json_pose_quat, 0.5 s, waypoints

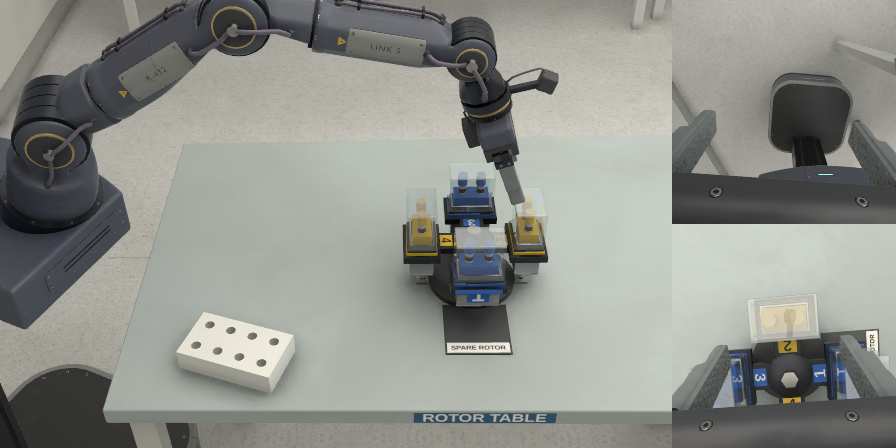R 336 -815 211, 14 -29 -95, -91 -42 0, 90. L 434 185 362, 0 0 -100, 0 -100 0, 110. Base. Camera -719 -1106 1015, 67 38 -64, 45 -89 -5
{"right": {"position": [0.336, -0.815, 0.211], "rotation": [0.087, 0.832, -0.531, 0.137], "gripper": 0.090}, "left": {"position": [0.434, 0.185, 0.362], "rotation": [0.001, -1.000, 0.000, 0.001], "gripper": 0.110}, "base": [0.000, 0.000, 0.000]}

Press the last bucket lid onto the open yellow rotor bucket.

{"right": {"position": [0.298, -0.734, 0.251], "rotation": [0.087, 0.832, -0.531, 0.136]}, "left": {"position": [0.434, 0.186, 0.362], "rotation": [0.000, -1.000, 0.000, 0.001]}}
